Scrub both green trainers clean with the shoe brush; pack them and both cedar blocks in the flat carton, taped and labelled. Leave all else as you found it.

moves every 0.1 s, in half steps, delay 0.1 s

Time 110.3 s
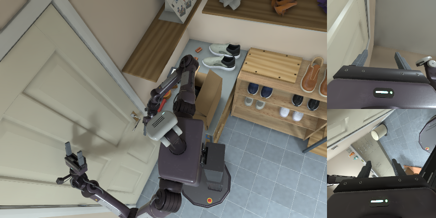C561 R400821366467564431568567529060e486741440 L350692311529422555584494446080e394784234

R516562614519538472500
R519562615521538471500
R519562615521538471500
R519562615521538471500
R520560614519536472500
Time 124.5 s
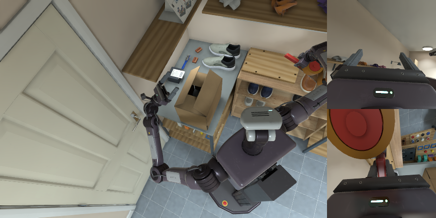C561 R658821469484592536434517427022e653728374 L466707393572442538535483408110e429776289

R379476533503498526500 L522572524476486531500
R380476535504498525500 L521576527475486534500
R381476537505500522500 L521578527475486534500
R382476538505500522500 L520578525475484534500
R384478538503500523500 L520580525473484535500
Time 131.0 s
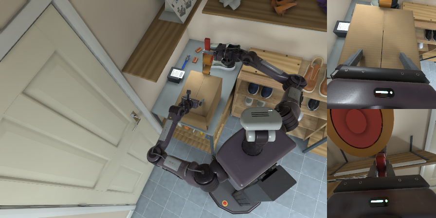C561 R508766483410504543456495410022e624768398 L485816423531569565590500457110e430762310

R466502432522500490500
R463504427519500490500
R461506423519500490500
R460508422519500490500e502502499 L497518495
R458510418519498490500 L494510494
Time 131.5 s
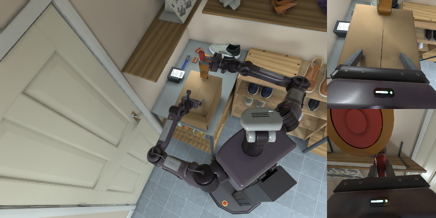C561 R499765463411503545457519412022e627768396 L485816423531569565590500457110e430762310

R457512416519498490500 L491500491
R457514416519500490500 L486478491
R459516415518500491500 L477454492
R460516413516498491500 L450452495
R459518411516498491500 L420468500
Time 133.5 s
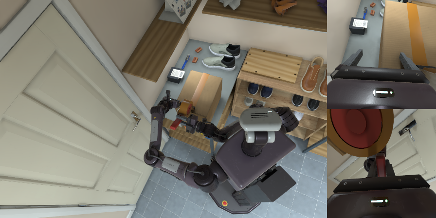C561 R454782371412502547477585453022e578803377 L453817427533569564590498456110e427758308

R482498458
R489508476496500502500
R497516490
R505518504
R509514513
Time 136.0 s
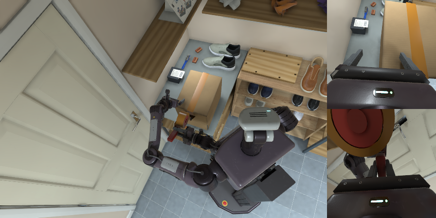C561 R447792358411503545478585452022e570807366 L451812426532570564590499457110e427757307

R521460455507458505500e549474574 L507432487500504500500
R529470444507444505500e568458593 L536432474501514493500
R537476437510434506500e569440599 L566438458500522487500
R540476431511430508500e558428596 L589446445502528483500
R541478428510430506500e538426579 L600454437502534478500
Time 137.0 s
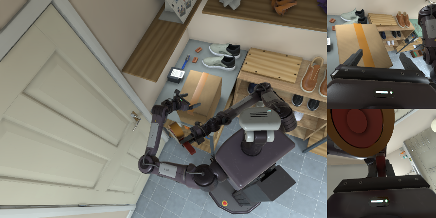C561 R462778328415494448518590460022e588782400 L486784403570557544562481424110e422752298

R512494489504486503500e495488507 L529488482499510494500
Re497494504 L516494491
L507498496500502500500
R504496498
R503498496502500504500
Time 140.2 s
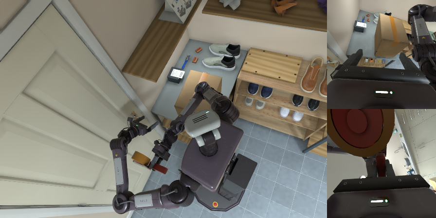C561 R415778295452493413534591474022e501780414 L409783373552554566584479451110e390753254

R513494495 B537510549
B532508543
B525506534
B516504522
B507502510
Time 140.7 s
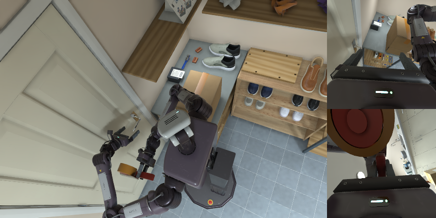C561 R399777284467493406537591480022e462780416 L380782360541553574591479465110e381753239

hold
hold
hold
hold
hold
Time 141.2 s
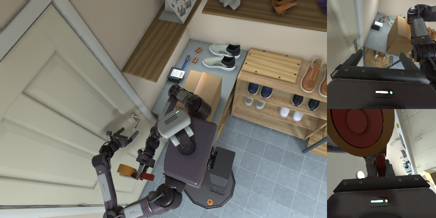C561 R400777284467493406537591480022e458780416 L380782360540554574592479466110e380753237

hold
hold
hold
hold
R506500511498502501500
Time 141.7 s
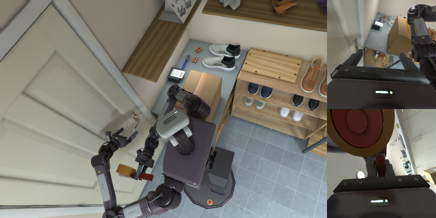C561 R398777284467493406537591481022e458780416 L379782360540553574592479466110e380753237

R504506525496506497500
R506516545493510492500
R510524565490514490500
R515530587487518484500
R517536604486520478500
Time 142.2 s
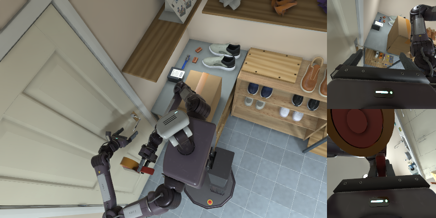C561 R400782296458491410543585471022e468781421 L379782360540553574592479466110e380753237

R518540613487522475500
R515540617488522474500e592452539
R515538617495518473500e581436536
R513538618499516473500e577430529
R514538619503518471500e573424522
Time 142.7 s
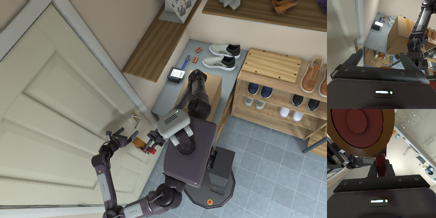C561 R404794328439497421556569454022e495770432 L380782360540554574592479466110e380753237

R515536621509516470500
R515534621515514469500
R514538619520514469500
R513540620524514469500
R512544623528514467500
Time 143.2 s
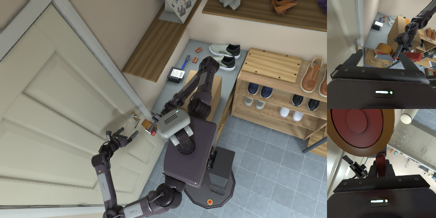C561 R408805362431526432568555451022e514747435 L380782360540554574592479466110e380753237

R511548621531514465500
R510554620533512464500
R511560617533512464500
R510564615530512463500
R511568612530510463500
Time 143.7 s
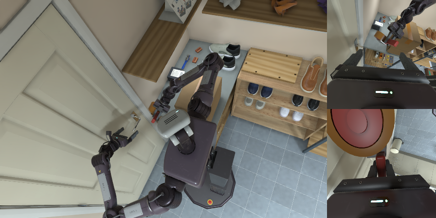C561 R410821396440565454580541456022e520739434 L380782360540554574592479466110e380753237

R509574609530508463500
R509578604530508463500
R509580602530508463500
R507582598528506462500e418550508
R508582595528506462500e404548504
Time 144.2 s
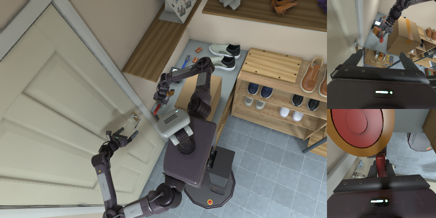C561 R413843427466591478587522457022e508749437 L380782360540554574592479466110e380753237

R508582595528506464500e401548497
R508584591527506465500e391550488
R506582579524504469500
R502578563521504475500
R498572538515502485500
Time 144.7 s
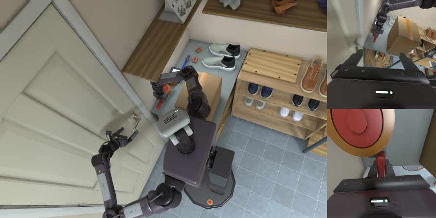C561 R414867451496600498589503455022e483761435 L379782360540554574592479466110e380753237

R493562517511500494500
R494552506
R498544501
R499536498
R499530498
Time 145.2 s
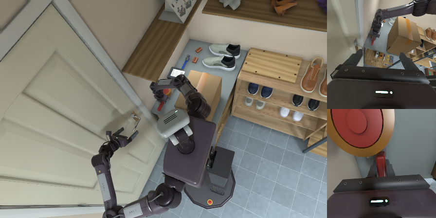C561 R413884456500600502589501454022e469771427 L380782360540554574592479466110e380753237

R501524497
R503516496
R501504497
R504498498
R503496496502500499500
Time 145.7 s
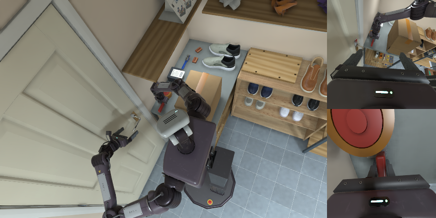C561 R412889456501600503589501454022e464775423 L380782360540554574592479466110e380753237

hold
hold
hold
hold
R501492497
R500492496
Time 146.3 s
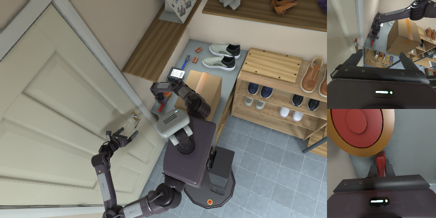C561 R412890456501600503589500454022e464775422 L380782360540554574592479466110e380753237

R500494496
hold
hold
R503494496
R503496496502500499533
hold
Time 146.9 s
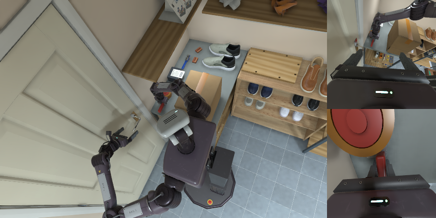C561 R412889455501600503589500454022e464775422 L380782360540554574592479466110e380753237

hold
hold
hold
hold
R504494495
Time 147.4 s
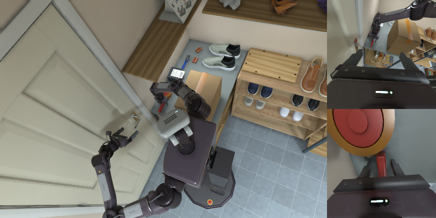C561 R412889455502600503589500454055e463775422 L380782360540554574592479466110e380753237

R504484495
R507466496
R508444493
R511430492
R511426492
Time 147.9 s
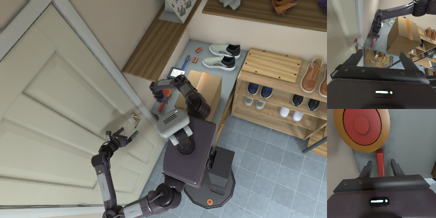C561 R413880455501600504589500454055e469771427 L380782360540554574592479466110e380753237

R509438495
R506456494
R504476495
R501490497
R501496497
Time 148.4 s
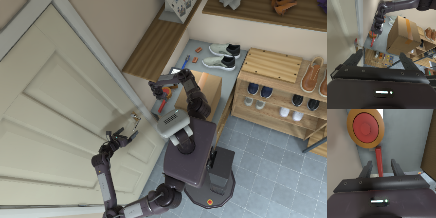C561 R415868454501600504589500454055e477764432 L380782360540554574592479466110e380753237

hold
hold
R503494496498502501500 L502498495498498496500
R502490495494502501500 L500496496498494492500
R500486491490504503500 L497494495496490484500
R497482490489506506500 L495492491492486477500
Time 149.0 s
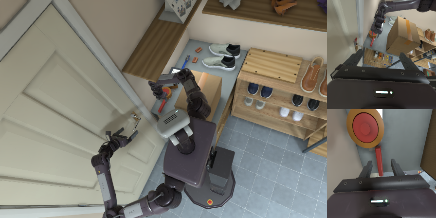C561 R415867454501600501588499453055e477764433 L379782360540553575592476468110e380753237

R499478489487508505500 L494492489489482467500
R499472489484510504500 L493490488487478459500
R498464488479514507500 L491490487483472452500
R496458484473516510500 L489490483480470445500
R495454482470516512500 L490490481478470439500
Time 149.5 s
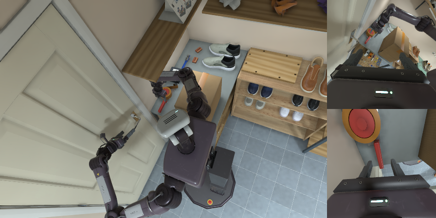C561 R413861452495599486584496446055e479762434 L377780358542548577582443491110e381756236

R494450480468518513500 L488490482478468437500
R493442479465520512500e500484504 L487490480478468437500
R493438479462522514500e499480507 L486490478478470437500
R491434480460524515500e504478507 L485492476477472435500
R490434478459524513500e505480504 L485492476477474435500
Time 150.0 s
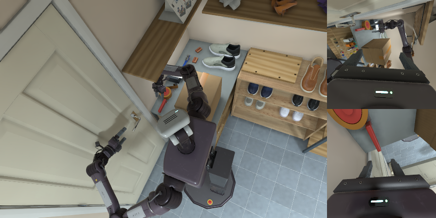C561 R411846447479588458573486434055e483758436 L373777353545538581532409526110e384762233

R491432480460524515500e510486506 L486492474477476435500
R491432480460522515500e514488504 L486494474477476435500
R490432478458522516500e519496501 L486494474476476434500
R491430480458524516500e530506500 L485494472476478434500
R492430481458524516500e538510500 L484492470477480433500
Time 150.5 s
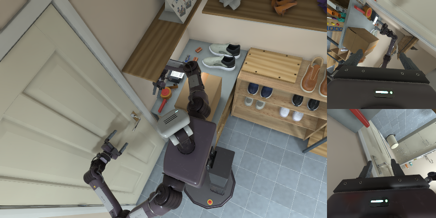C561 R408828443456562435560467427055e489754437 L368776347546528584465419546110e387767231

R491430482460524515500e546518496 L484494470478480434500
R491438484464522513500 L488496473479484441500
R495444487467518511500 L488496474482486446500
R493446488470516512500 L488496474484488449500
R492448489470518512500 L488496474484490449500
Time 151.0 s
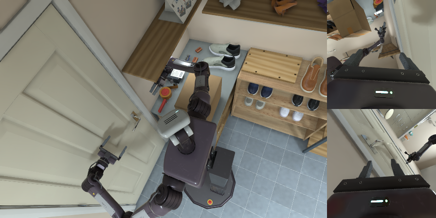C561 R405811440436531430550448431055e503758436 L363775340545518587420465548110e390772229

R494448489470518512500 L488498474484490449500e505500493
R495446491470518512500 L489498472481488444500e507500487
R495444491470518512500 L488498465479488436500e509506491
R498444492470518512500 L486496462480490433500e509504488
R497446495470518512500e522564456 L485496463480490433500e509500486
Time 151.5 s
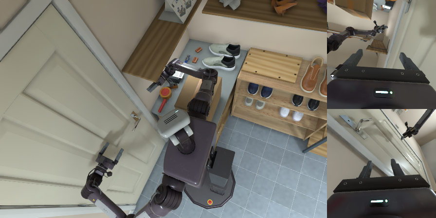C561 R403796438423504437545434440055e514770429 L360774333543510590411520540110e393774226

R497454495476516511500 L486496466483492439500e510506493
R498462496480512509500 L488498470487494446500e509506495
R498470496483510507500 L491500475489494454500e506500490
R498476496487508505500 L494498480490496465500e504496491
R501480497491506505500 L498498483494498476500
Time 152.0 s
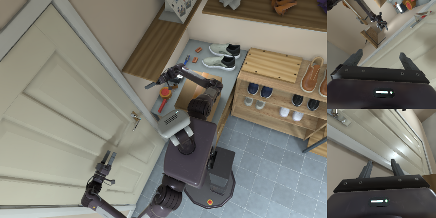C561 R402785437415485449543425450055e519785417 L355774324539501592434570527110e396775222

R502486499493504504500 L499498489497498486500
R501492497 L502498495498500492500
hold
hold
R504498498
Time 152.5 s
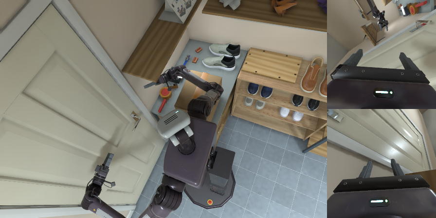C561 R401782437414480453544423453055e519788414 L355774322538499592444580524110e397775221

hold
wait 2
L502498495
hold
hold
R503498496
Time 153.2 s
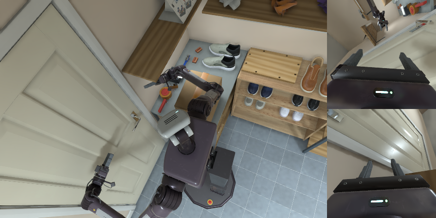C561 R402782437414480453544423453055e519788414 L354774322538499592444580524110e397775221

hold
hold
B494499501
B484497501
B472495502
L515494494 B461493503
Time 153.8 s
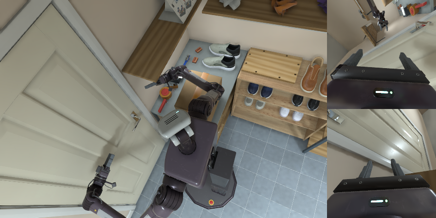C561 R404783436414480453543423453055e522788413 L357774321538499593445580523110e400775220

B452491504
B446490505
B441489506
B438489506
B438489505
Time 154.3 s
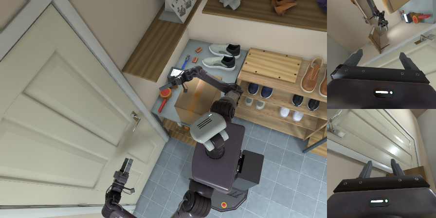C561 R433782428415480451545423454055e547789408 L388773312536499593444579522110e429775212

B439489505
B443489505
B448490505
L500500500 B456492504
B464494503
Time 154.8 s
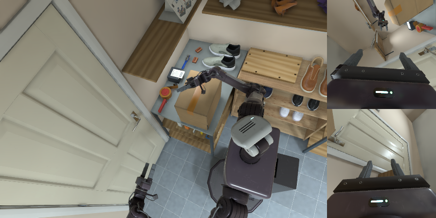C561 R463782420416480450546423455055e577788403 L420773303534499594443579521110e463774205

B474495502
B486497501
B496498501
B500495501
B500487501
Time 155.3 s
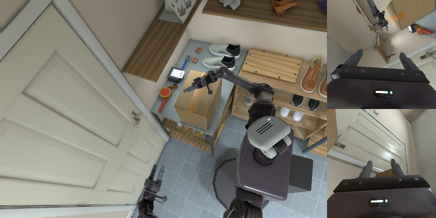C561 R471782418416480449546423455055e589788401 L430773301534499594443579521110e476774203

B499479501
B498472502
B498465503
B497458503
B497453503
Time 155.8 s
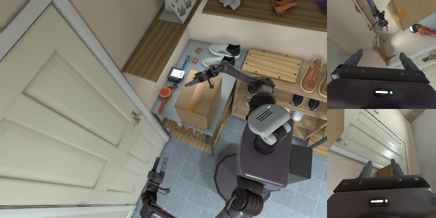C561 R476782431417480448546423455055e593788413 L435773313533499594443579521110e482775213

B497450504
B498447504
B497443504
B497441504
B497441505
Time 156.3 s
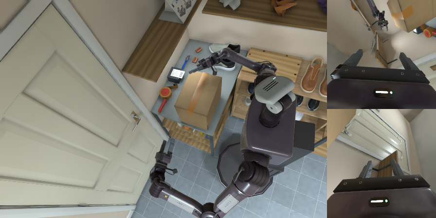C561 R484782457418480447547423456055e602788440 L446774339531499595443580520110e494775239

B497441505
B497442504
B497444504
R500498496 B497447504
B497451504
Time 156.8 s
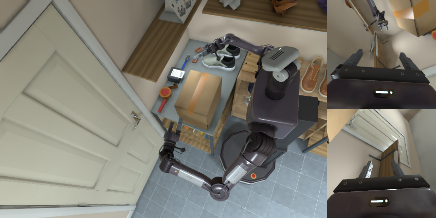C561 R494782487418480446548423457055e612788471 L458774368530499595442580519110e507775268

B498456503
B498461503
B498468503
B499474502
B499481501
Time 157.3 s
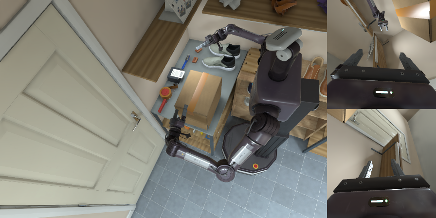C561 R501783507419480445548423458055e619789494 L465774387529499596442580518110e517774289

B499489501
hold
hold
hold
hold
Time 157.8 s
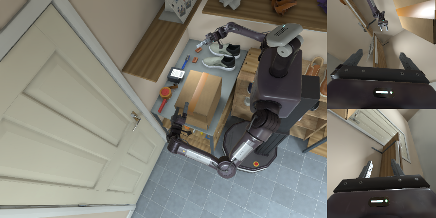C561 R502782509419480445548423458055e621789499 L466774390528499596442580518110e519774294

hold
hold
hold
hold
hold
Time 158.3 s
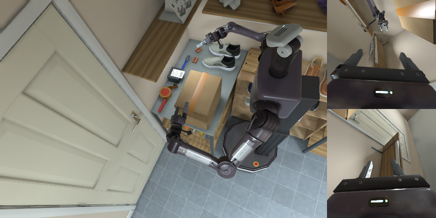C561 R502782510419480445548423458055e621788499 L467774391528499596442580518110e519775294

R502498495500500500540 L503500496
R503506494498500496540 L503508496498500496500
R507518492495498491540 L504520498497498490500
R508534485490496485540 L504540500496496484500
R510550476484494479540 L505560497492494477500
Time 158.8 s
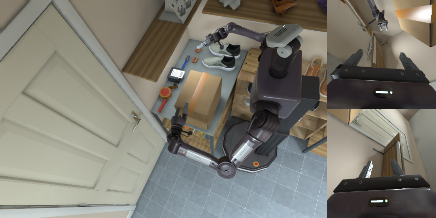C561 R502785508419482444545420460056e621789498 L467777390527499596446583516110e520775294

R514570467479492470540 L506582494488492465500
R517586459477492462533 L506600494484490458500
R520600453472490456500 L507612496484490454500
R523610449468488454500 L507620496483490452500
R523614449469488451500 L507624496482490450500
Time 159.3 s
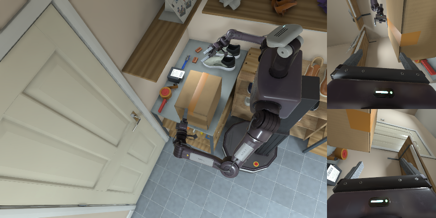C561 R506809498420497440516403484110e623791495 L468804389520503598480598501110e525783296

R521612450469488451500 L506622494482488450500
R520604453471490454500 L507616496482488453500
R522592456474490460500 L507608496483490457500
R520574465479492466500 L505588497487492464500
R514556475484494475500 L505568497489494472500
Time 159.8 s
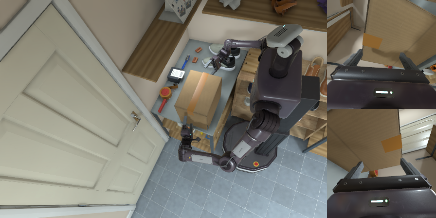C561 R512838485429511431474404512110e618793495 L469837389513511599526596486110e525789303

R510536481489496483500 L505544497492496481500
R507520487494498489500 L504526498495498491500e490496510
R505508493 L503510496498498496500
R503500496
hold
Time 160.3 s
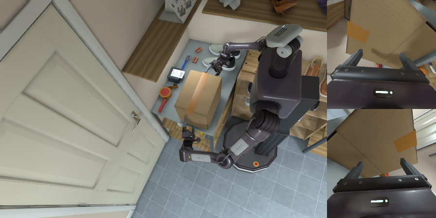C561 R513846482432514428462409518110e614794495 L469846388512514598538591482110e522790308

hold
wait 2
R500498500 L503498501
R501498502 L501498502
hold
hold
